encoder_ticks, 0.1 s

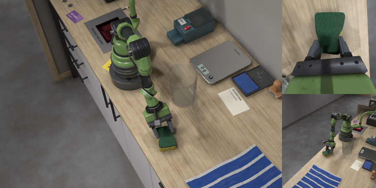R joints 52 60 119 161 31 4, 228 -265 29, 36 -32 -88, -78 -62 -10, 51. Camera 606 -1211 1542, -27 57 -78, 95 31 -10
2638,2727,3397,3877,2405,2099,51

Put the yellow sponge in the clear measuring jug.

2609,2731,3382,3874,2392,2107,49
